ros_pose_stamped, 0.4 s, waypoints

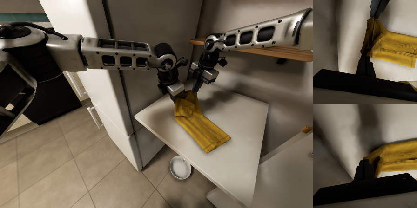R 577 -180 985, 12 8 -99, -84 -53 -14, 4. L 504 -63 985, 32 -26 -91, -84 -53 -15, 3. Base. Camera 125 2 1267, 76 2 -65, 3 -100 0
right_pose: {position: {x: 0.5766, y: -0.1796, z: 0.9854}, orientation: {x: -0.873, y: 0.482, z: -0.032, w: 0.061}}
right_gripper: {position: 0.0036}
left_pose: {position: {x: 0.5041, y: -0.0632, z: 0.9853}, orientation: {x: 0.848, y: -0.486, z: 0.208, w: 0.032}}
left_gripper: {position: 0.0025}
base: {forward: 0.0000, left: 0.0000, turn_left: 0.000}

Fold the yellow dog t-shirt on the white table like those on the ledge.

right_pose: {position: {x: 0.5529, y: -0.1977, z: 0.9894}, orientation: {x: -0.872, y: 0.482, z: -0.040, w: 0.074}}
right_gripper: {position: 0.0000}
left_pose: {position: {x: 0.4795, y: -0.0786, z: 0.9892}, orientation: {x: 0.847, y: -0.489, z: 0.209, w: 0.018}}
left_gripper: {position: 0.0042}
